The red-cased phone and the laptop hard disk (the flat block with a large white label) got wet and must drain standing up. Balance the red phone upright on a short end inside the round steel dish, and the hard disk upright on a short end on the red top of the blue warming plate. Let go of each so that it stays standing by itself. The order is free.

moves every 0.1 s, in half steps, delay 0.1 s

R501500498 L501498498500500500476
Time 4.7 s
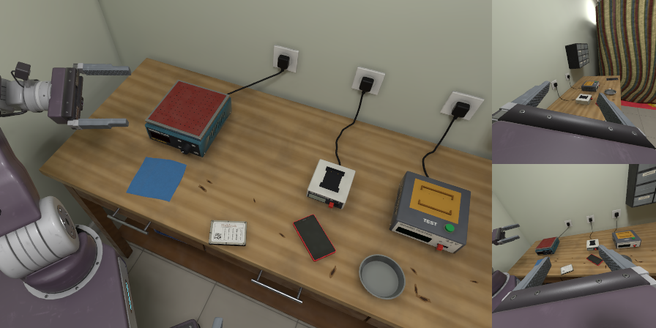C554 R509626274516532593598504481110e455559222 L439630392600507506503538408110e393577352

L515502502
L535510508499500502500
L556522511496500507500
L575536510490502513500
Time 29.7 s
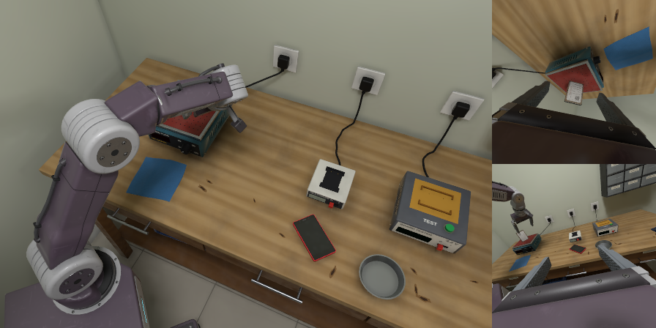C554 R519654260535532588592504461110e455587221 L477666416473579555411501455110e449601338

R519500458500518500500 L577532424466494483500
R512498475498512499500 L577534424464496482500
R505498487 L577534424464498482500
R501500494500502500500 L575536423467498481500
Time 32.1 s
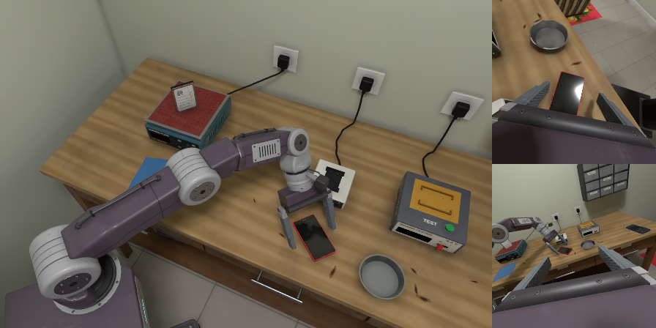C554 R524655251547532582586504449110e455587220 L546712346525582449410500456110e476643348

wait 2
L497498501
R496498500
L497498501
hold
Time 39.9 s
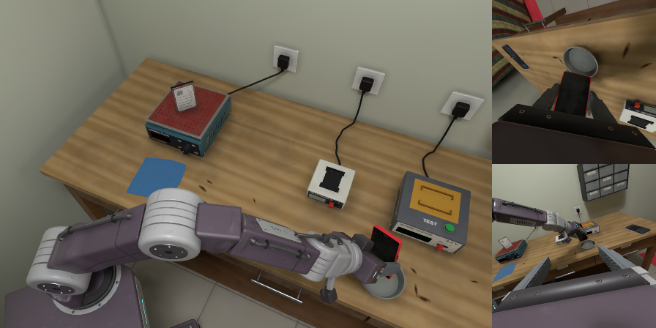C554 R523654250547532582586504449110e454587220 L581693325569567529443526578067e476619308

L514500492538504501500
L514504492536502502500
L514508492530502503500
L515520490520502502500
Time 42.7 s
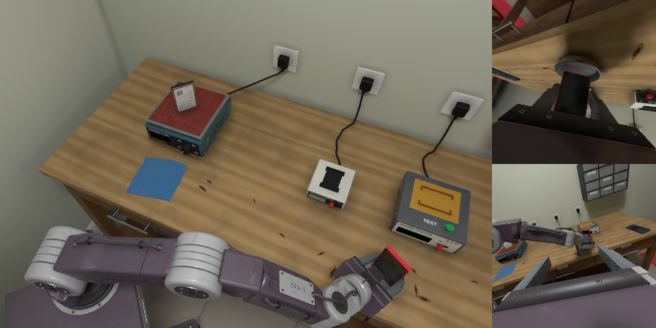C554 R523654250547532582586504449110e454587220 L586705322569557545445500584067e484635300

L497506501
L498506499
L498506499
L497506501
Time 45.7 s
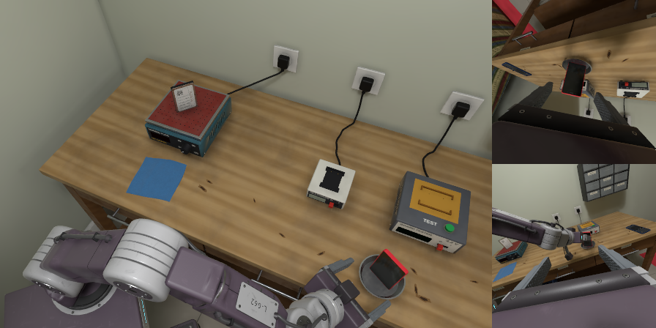C554 R523654250547532582586504449110e454587220 L567688309569557545445500584096e470613294

hold
hold
L497498501
hold
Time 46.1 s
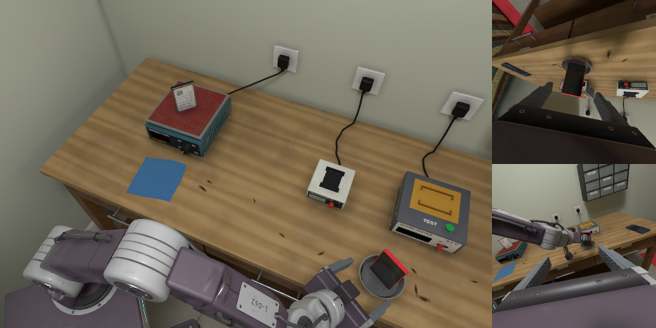C554 R523654250547532582586504449110e454587220 L567688309569557545445500584096e470613294

hold
hold
hold
hold
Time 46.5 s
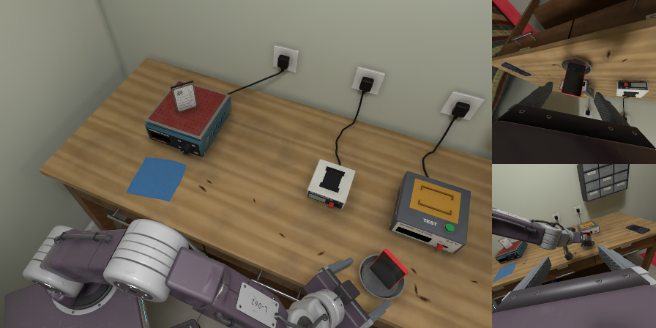C554 R523654250547532582586504449110e454587220 L567688309569557545445500584096e470613294

hold
hold
hold
hold
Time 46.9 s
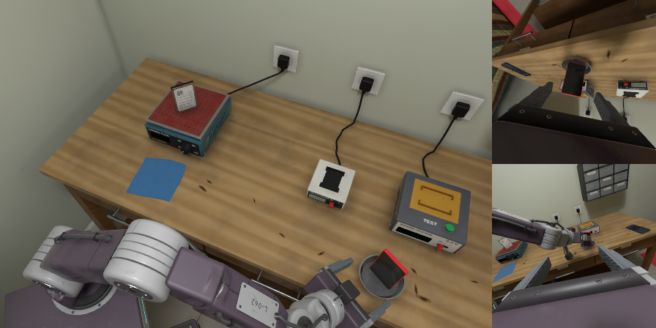C554 R523654250547532582586504449110e454587220 L567688309569557545445500584096e470613294

done
